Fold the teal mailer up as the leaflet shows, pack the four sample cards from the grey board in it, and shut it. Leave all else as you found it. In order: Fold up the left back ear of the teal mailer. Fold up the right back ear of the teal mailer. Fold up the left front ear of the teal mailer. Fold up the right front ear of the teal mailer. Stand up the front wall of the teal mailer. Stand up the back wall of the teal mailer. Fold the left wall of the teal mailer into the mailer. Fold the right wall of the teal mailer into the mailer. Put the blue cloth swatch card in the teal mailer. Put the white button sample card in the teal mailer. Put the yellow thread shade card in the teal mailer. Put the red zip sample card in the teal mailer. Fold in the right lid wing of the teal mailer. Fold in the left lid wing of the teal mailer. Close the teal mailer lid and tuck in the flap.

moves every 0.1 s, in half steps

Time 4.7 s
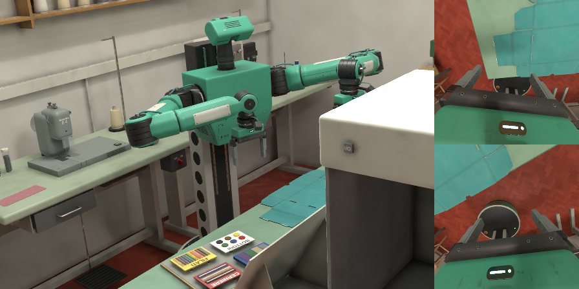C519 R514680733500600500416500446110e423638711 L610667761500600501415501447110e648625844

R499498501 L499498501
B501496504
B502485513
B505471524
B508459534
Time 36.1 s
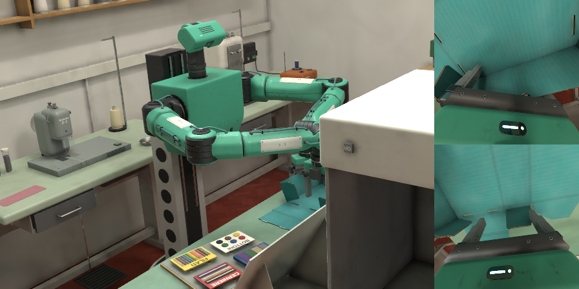C519 R567697678499600500569500427100e475643671 L566712730503600501402503480110e606645812

R468464536503500503500
R465470538506500506500
R466480537506500506500
R469490534503500503494e484494493
R476498527e486496494
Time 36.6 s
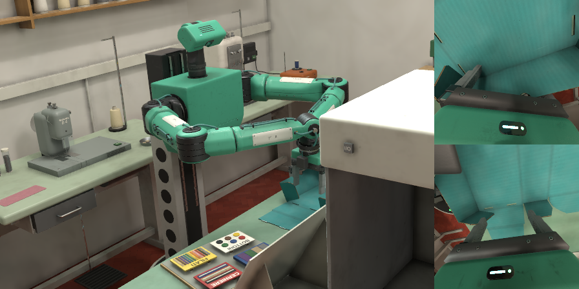C519 R558691687497600503569504427092e469640668 L566712730503600501402503480110e606645812

R482504521499500499490e486500494
R485510521496500496500e486506494
R487516516493500493486e486506494
R489524514494498494500e487508496
R496528507496500496482 L499510501
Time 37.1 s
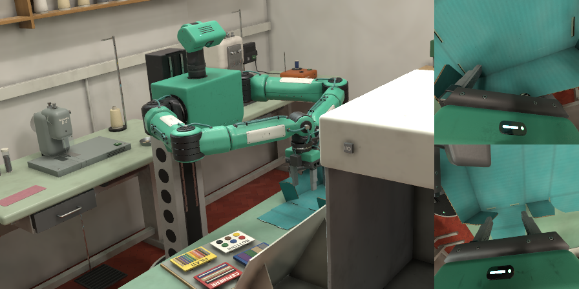C519 R555692690502600497569497428054e465639667 L566712730503600500402503480110e606645812

R494536509501500501500 L497472503500490506500
R496526507506500503478 L494428506500484506500
R492518509504500504500 L496398510499482504500e506450514
R496506504501500501507 L506398517499482501500e504444516
R501502501 L538426529499480501500
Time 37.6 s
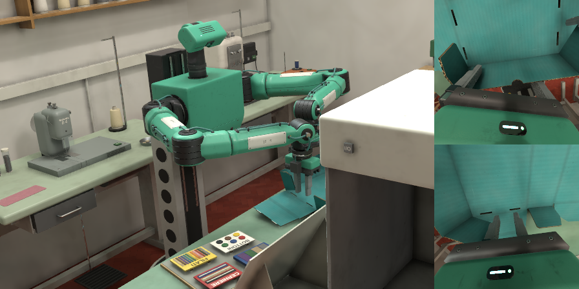C519 R554697691499600500569501427033e465641667 L568692732501600499406501467110e607636815

R504502496 L571458539500480503500
R506498497 L589476543501482501500
L594488544500482500500
L594492544500482500500e516498564
L592496543500484500500
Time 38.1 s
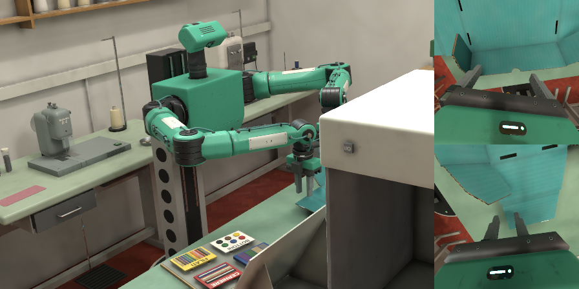C519 R555697691499600500569501427034e465641667 L593687744500600500412500452110e612634833

L592504540500484500500
L594516539500484500500
L595522535501484499500
L591526533501484499460e503510531
L581540532500482500460
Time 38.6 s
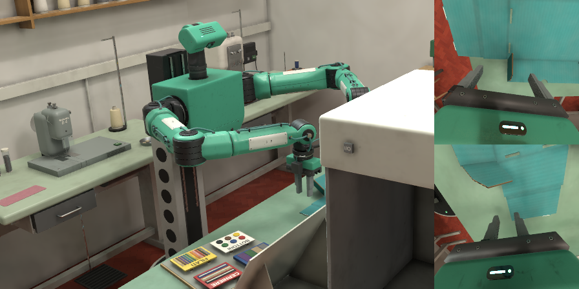C519 R555698691499600500569501427034e465642667 L619693754500600500421500439093e615637846

L570556532499484499460
L550576529499486499460
L531584522500488500460
L514564511501494499460
L500538500500498497472e500512489
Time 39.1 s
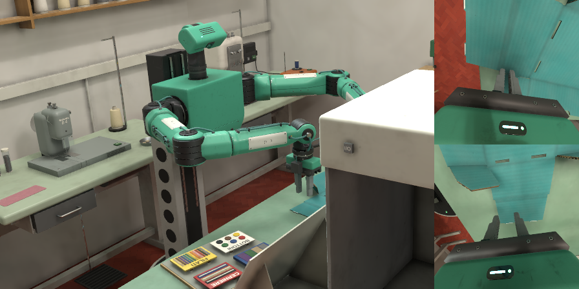C519 R555697691499600500569501427034e465642667 L629711760500600500428500431000e615645852

L484522487
L476508482
L479508485
hold
hold
hold
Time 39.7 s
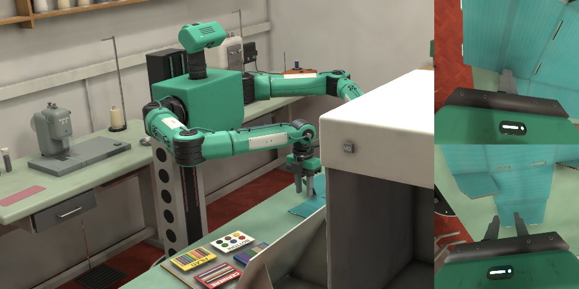C519 R555697691499600500569501427034e465642667 L627712757501600500428501431000e615645849

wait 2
R497498500
hold
R497498500
R497498500
hold
R499498499500502500466
R507500493500516500500
R514500486500528500500
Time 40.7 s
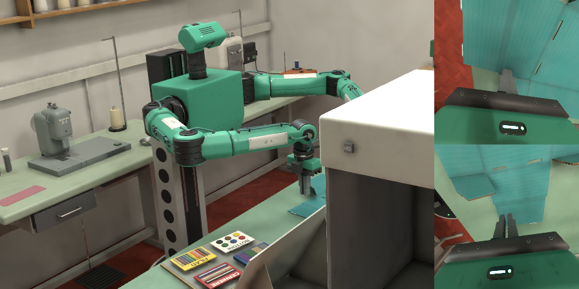C519 R556697689499600500563501422000e465642667 L627712757501600500428501431000e615645849

R517500483500534500500
R518500481499536499500
R518500481499536499500
R517498483500534500500
R517500483500534500500
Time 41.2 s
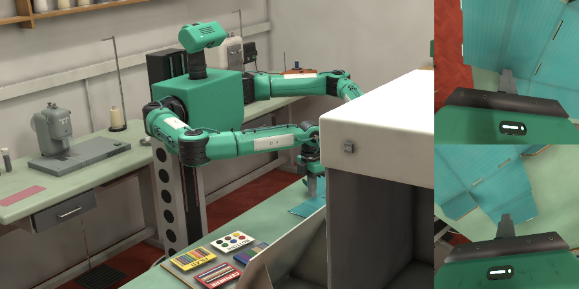C519 R562697684499600500533500406000e469642668 L627712757501600500428501431000e615645849

R517500483500534500500e520494508
R518500481500534500500
R518498481499536499500
R517500483500536500500
R517500483500534500500
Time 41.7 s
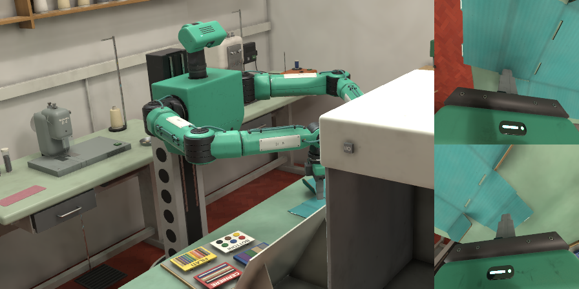C519 R567697679499600500499500400000e474642670 L627712757501600500428501431000e615645849

R517500483500534500500
R517500483499536499500
R518500484499534499500
R520500483500534500500
R518502484500536500500e527500512
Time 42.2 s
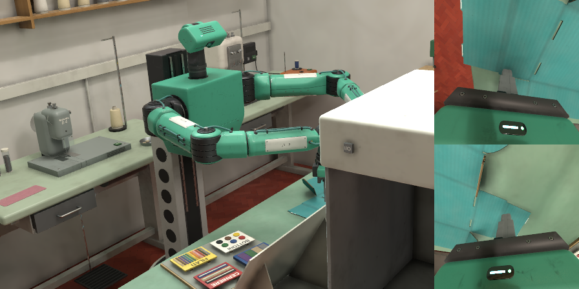C519 R573697675499600500466500406000e479643673 L627712757501600500428501431000e615645849

R517504486500534500500e527500512
R520502486500534500500e527502515
R520504489499536499500e528504514
R521506490497534500500
R521506490500534500500
